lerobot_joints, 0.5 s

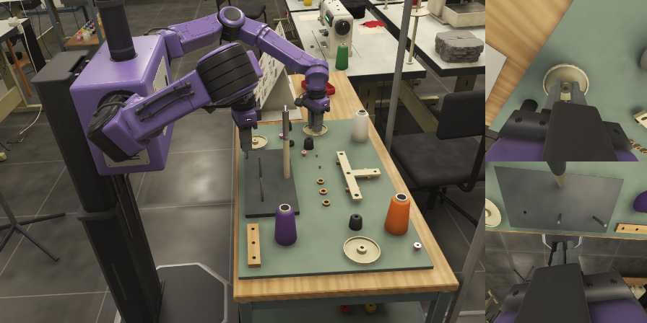R joints 122 19 65 122 89 77 -124, 335 -12 965, -1 -1 -100, 23 -97 1, 7. L joints 99 38 52 73 88 73 -143, 588 285 831, 0 0 -100, 48 -88 0, 22. Torso joints 755. Base. Camera 343 -995 1589, -2 82 -57, 100 -3 -8
{"right_j1.pos": 121.9, "right_j2.pos": 19.3, "right_j3.pos": 65.1, "right_j4.pos": 122.1, "right_j5.pos": 89.4, "right_j6.pos": 76.6, "right_j7.pos": -123.7, "right_grip.pos": 7, "left_j1.pos": 98.9, "left_j2.pos": 37.6, "left_j3.pos": 52.2, "left_j4.pos": 73.4, "left_j5.pos": 87.6, "left_j6.pos": 72.9, "left_j7.pos": -142.8, "left_grip.pos": 24, "t1.pos": 755.1, "forward.pos": 0.0, "left.pos": 0.0, "turn_left.pos": 0.0}

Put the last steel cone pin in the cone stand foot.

{"right_j1.pos": 112.0, "right_j2.pos": -2.2, "right_j3.pos": 66.7, "right_j4.pos": 96.8, "right_j5.pos": 89.8, "right_j6.pos": 76.8, "right_j7.pos": -125.5, "right_grip.pos": 0, "left_j1.pos": 98.9, "left_j2.pos": 37.6, "left_j3.pos": 52.2, "left_j4.pos": 73.4, "left_j5.pos": 87.6, "left_j6.pos": 72.8, "left_j7.pos": -142.7, "left_grip.pos": 0, "t1.pos": 755.1, "forward.pos": -0.1, "left.pos": 0.0, "turn_left.pos": 0.0}
